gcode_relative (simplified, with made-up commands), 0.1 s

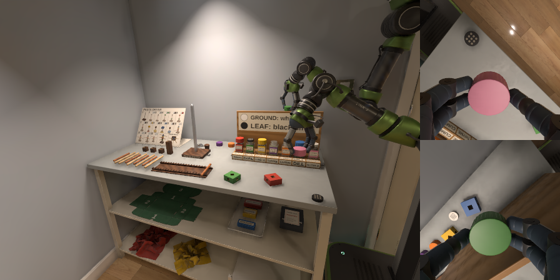R 510 -230 283, 7 -5 -100, -82 57 -9, 40, tips 0 -30 145, 12 28 147, -12 27 147. L 423 221 198, 0 0 -100, 74 67 0, 41, tips 0 29 145, 12 -29 147, -12 -29 147. Base. Camera 399 972 478, 45 -84 -31, -89 -45 -6

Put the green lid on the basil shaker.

T1 G91 G1 X7.5 Y21.6 Z5.9 A-0.3 B0.0 C-1.2 S25.2
T2 G91 G1 X0.0 Y0.0 Z0.0 A0.0 B0.0 C0.0 S26.1
